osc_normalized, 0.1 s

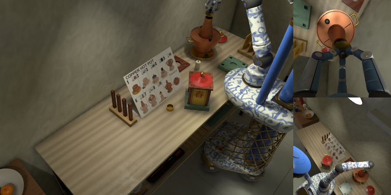R 569 -172 379, 19 2 -98, 98 -8 18, 17, tips 0 -15 146, 16 9 146, -14 9 146. Base. Camera -327 1377 1339, 48 -48 -73, -71 -70 0

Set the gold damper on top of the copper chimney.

[0.000, -0.002, -0.028, -0.009, 0.011, -0.013, 0.96, 0.000, 0.000, 0.000, 0.000, 0.000, 0.000, -0.002, -0.009, 0.005, 0.000, 0.000, 0.000]
